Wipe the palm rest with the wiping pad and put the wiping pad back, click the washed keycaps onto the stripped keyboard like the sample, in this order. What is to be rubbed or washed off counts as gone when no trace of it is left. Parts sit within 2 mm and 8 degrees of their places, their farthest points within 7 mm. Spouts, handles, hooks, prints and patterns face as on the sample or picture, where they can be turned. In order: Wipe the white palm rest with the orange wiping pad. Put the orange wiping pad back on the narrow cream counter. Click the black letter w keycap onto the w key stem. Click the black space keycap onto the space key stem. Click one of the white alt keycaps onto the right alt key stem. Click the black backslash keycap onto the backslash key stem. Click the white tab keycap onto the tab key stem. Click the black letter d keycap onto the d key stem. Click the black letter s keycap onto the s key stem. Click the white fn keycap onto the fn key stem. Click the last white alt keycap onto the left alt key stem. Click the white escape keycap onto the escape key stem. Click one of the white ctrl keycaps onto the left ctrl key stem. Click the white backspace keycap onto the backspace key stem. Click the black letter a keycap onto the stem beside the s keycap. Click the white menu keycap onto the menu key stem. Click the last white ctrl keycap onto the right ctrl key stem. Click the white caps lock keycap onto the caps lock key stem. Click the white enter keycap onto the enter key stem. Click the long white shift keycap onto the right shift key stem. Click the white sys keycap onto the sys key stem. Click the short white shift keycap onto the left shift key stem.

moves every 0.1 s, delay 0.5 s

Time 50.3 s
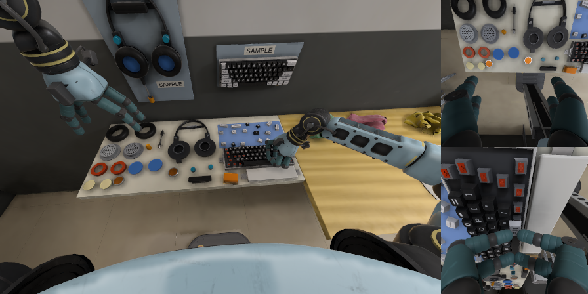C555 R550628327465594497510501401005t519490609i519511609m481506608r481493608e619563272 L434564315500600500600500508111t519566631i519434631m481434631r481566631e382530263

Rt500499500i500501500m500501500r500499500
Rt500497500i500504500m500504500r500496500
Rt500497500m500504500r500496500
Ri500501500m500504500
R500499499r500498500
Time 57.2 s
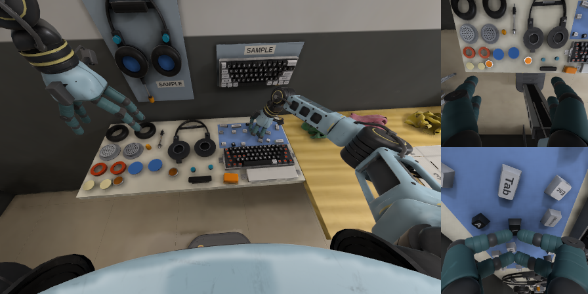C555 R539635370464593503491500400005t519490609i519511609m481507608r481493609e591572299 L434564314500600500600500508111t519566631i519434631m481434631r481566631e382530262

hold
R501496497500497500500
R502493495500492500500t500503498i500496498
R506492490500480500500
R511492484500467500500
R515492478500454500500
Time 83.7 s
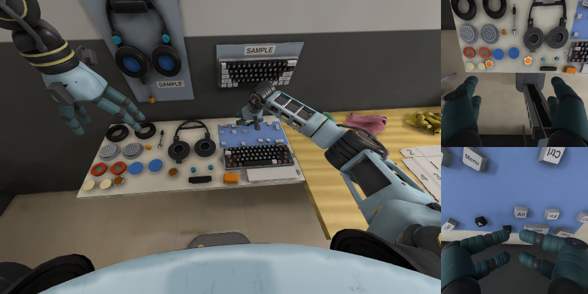C555 R533629384493594534402499482012t518486609i519514609m481514609r481486609e581576302 L434564314500600500600500508111t519566631i519434631m481434631r481566631e382530262

hold
hold
hold
R500505498
R500510497
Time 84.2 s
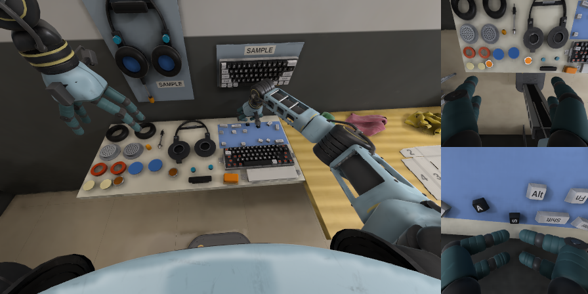C555 R534632390492593535402500480012t518486609i519514609m481514609r481486609e576576303 L434564314500600500600500508111t519566631i519434631m481434631r481566631e382530262

R500513497
R501512498
R501508499
hold
hold
Rt500505500i500495500m500495500r500505500
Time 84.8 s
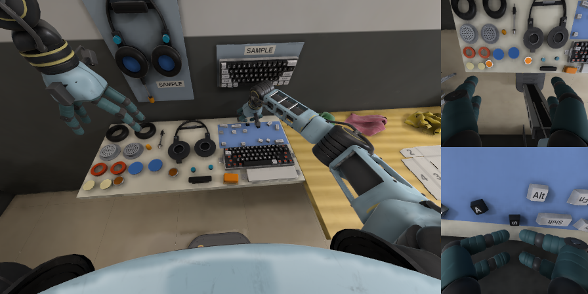C555 R534634390493593535402500480012t518486609i519514609m481514609r481486609e576577303 L434564314500600500600500508111t519566631i519434631m481434631r481566631e382530262

hold
Rt500505500i500495500
Rt500499500i500501500m500495500r500505500
Rm500495500r500505500
Ri500500499
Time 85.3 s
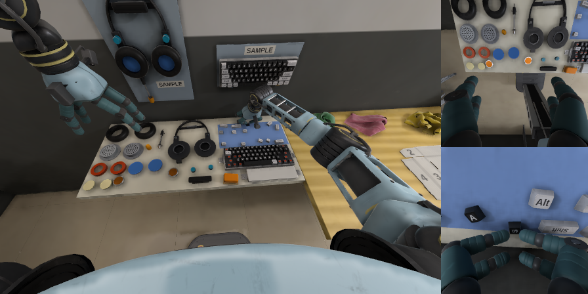C555 R534637390493593535402500480011t518486609i519514609m481514609r481486609e575577303 L434564314500600500600500508111t519566631i519434631m481434631r481566631e382530262

Rt500502499i500498499m500500499r500500499
Rt500504499i500495498m500498498r500502498
Rt500504498m500498497r500502497
R500497498t500503499i500496498m500498498r500502498
R500494499
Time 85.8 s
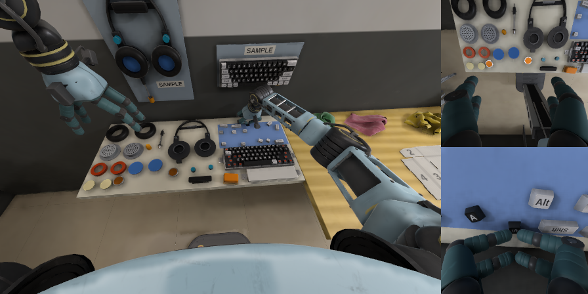C555 R534637390493593535402500480006t518489609i519511609m481508609r481492609e575577303 L434564314500600500600500508111t519566631i519434631m481434631r481566631e382530262

R500490499
R501487499i500495497
R501489498
Rt500503498
hold
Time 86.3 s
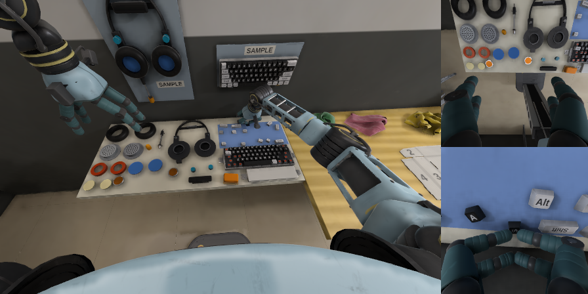C555 R534637390493593535402500480005t518490609i519511609m481507608r481493608e575577303 L434564314500600500600500508111t519566631i519434631m481434631r481566631e382530262

hold
hold
R499498495500497500500
R496498490500493499500
R490498475500481499500
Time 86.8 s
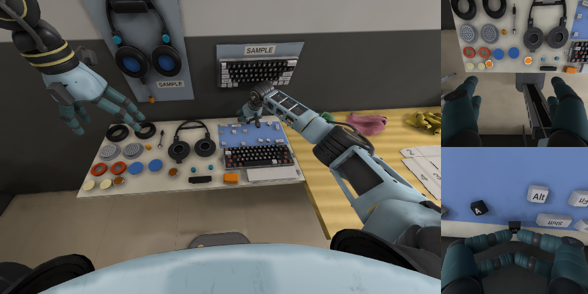C555 R534633390493593535402500480005t518490609i519511609m481507608r481493608e576576303 L434564314500600500600500508111t519566631i519434631m481434631r481566631e382530262

R484497459500469500500
R479492442500456500500
R475487429499448500500e539499482
R473486421499442500500
R473488417498440500500
R474492417498440501500
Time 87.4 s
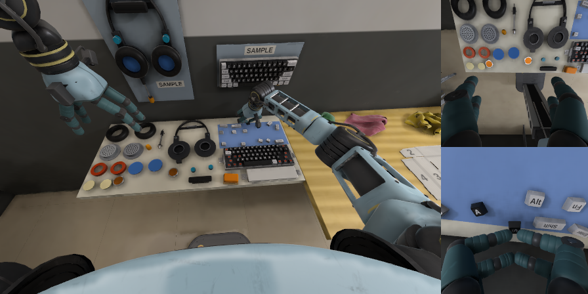C555 R533633387490593535404500472005t519490609i519511609m481507608r481493608e579577302 L434564314500600500600500508111t519566631i519434631m481434631r481566631e382530262

R476496420498442501500
R481500433498451501500
R487501448499462501500
R492502468499476500500
R496502483
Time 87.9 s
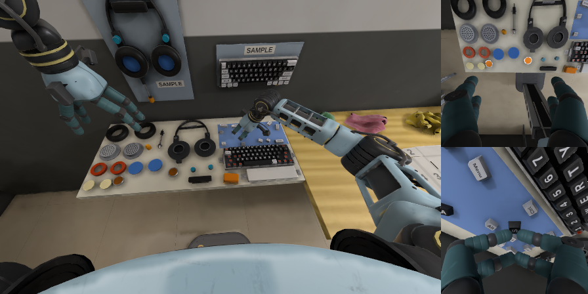C555 R521628356470594518451501413005t519490609i519511609m481507608r481493608e595577294 L434563314500600500600500508111t519566631i519434631m481434631r481566631e382530262

R499504492
R500506496
R500508498
R500508499t500502498i500496498
Rt500501500i500499500m500499500r500501500
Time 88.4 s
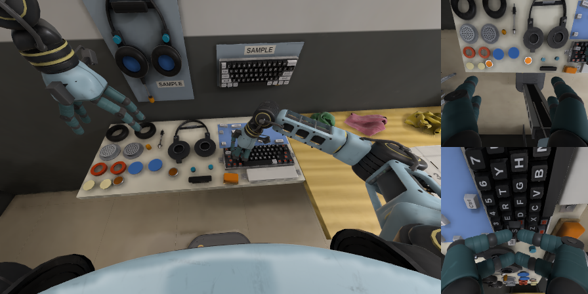C555 R515628334465594499506501400005t519490609i519511609m481507608r481493608e598577292 L434563314500600500600500508111t519566631i519434631m481434631r481566631e382530262

Rt500499500i500501500m500501500r500499500
Rt500497500i500503500m500503500r500497500
hold
Rt500498500i500501500m500504500r500496500
hold
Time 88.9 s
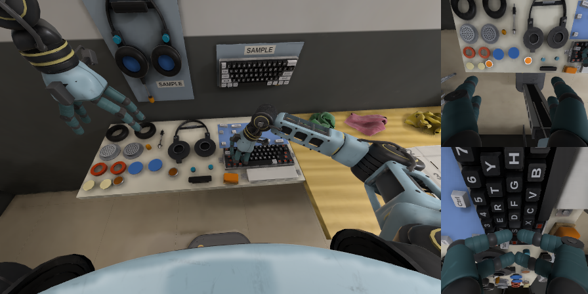C555 R515631333465594497508500400005t519490609i519511609m481507608r481493608e597578291 L434563314500600500600500508111t519566631i519434631m481434631r481566631e382530262

R500496499
R500493499
R500493499
Rt500505500i500495500m500496501r500504501
hold
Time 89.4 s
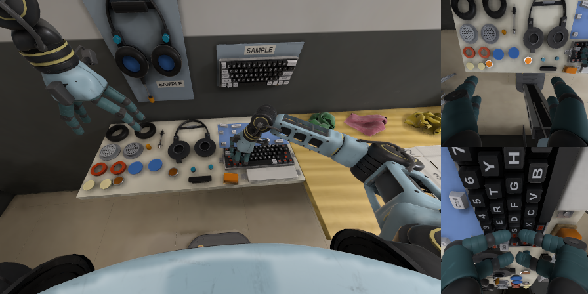C555 R515631333465594497508500400010t518488609i519513610m481509608r481491608e597578292 L434563314500600500600500508111t519566631i519434631m481434631r481566631e382530262

Rt500505500i500495500m500496501r500504501
Rt500505500i500494499m500495500r500505500
Rt500501499i500498498m500498499r500502499
R500502499t500503498i500496497m500496497r500504497
R500505499i500497498m500497498r500503498
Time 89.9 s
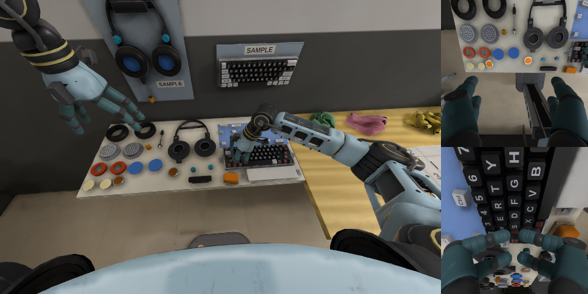C555 R514629333465594497508500400005t518489609i519511610m481510609r481490609e598578292 L434564314500600500600500508111t519566631i519434631m481434631r481566631e382530262

R500508499t500502499
R501510499
R501512499
R501514499i500497499m500497498r500503498
R501514499t500502500i500496499m500496498r500504498
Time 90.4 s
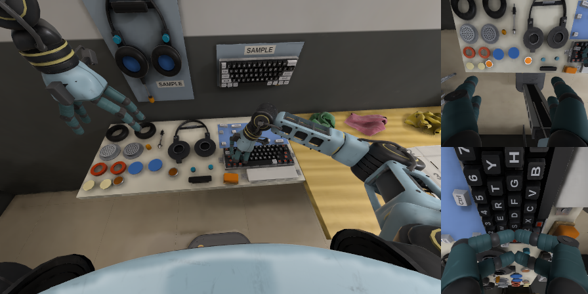C555 R514629333465594497508500400000t518493609i519507609m481507609r481493609e598578292 L434564314500600500600500508111t519566631i519434631m481434631r481566631e382530262

Rr500504497
R501512499
hold
R501511499499500502500
hold
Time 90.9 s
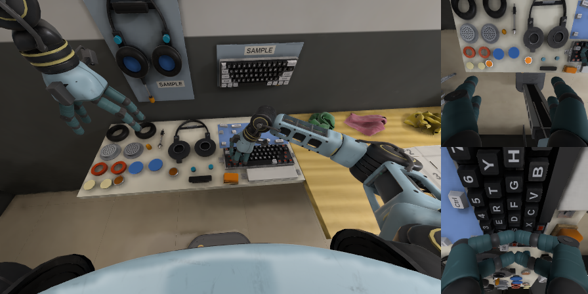C555 R514632334465594498508500400000t518494607i519506606m481506609r481494609e597579293 L434564315500600500600500508111t519566631i519434631m481434631r481566631e382530263

hold
R502508499
R502504499
R501497499
R501490501
R500487509500499502500t500500501i500498501m500498498r500502498
R499487520500498501500t500497501i500503501m500503500r500497500
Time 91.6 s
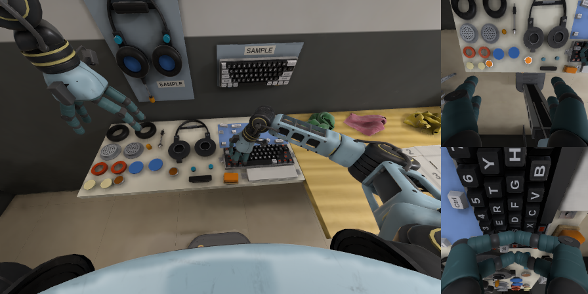C555 R514632334466594498508500400000t518495606i519506605m481506609r481494609e597579293 L434564315500600500600500508111t519566631i519434631m481434631r481566631e383530264

R497491536500497501500t500494500i500506500m500506500r500494500
R496495552500496500500t500494500i500506500m500506500r500494500
R495498563500495500500t500495500i500506500m500506500r500494500
R495499569501495500500
R495501564501496500500
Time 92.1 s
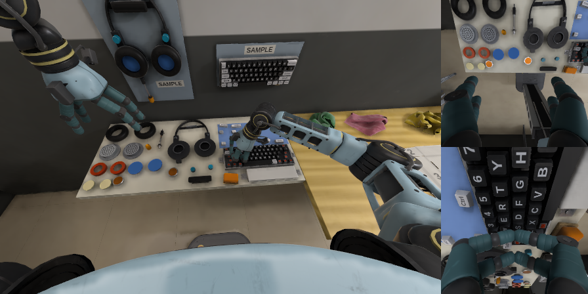C555 R514629335465594496509500400000t518493609i519507609m481507609r481493609e596578293 L434563314500600500600500508111t519566631i519434631m481434631r481566631e382529262

R496503553501497500500
R497507536502498500500
R499510521
R500510510
R501507504
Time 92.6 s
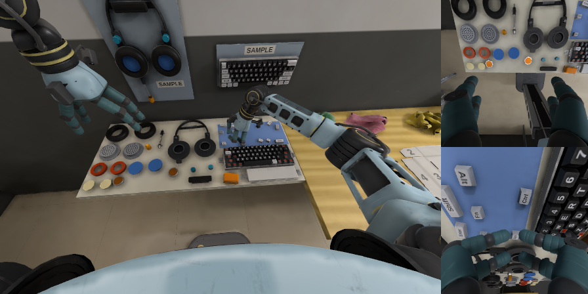C555 R512628360465593493516498401011t518486609i519514609m481514609r481486609e579575303 L434563314500600500600500508111t519566631i519434631m481434631r481566631e382529262

R501504501501500500500
hold
hold
hold
R501504498
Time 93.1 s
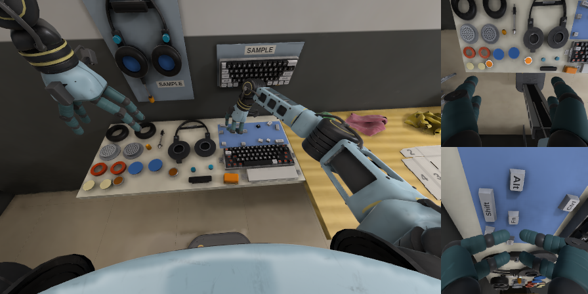C555 R511632370465593493518500402012t518486609i519514609m481514609r481486609e568573306 L434563314500600500600500508111t519566631i519434631m481434631r481566631e382530262

R501508498
R501511498
R501511498
R501508498
hold
hold
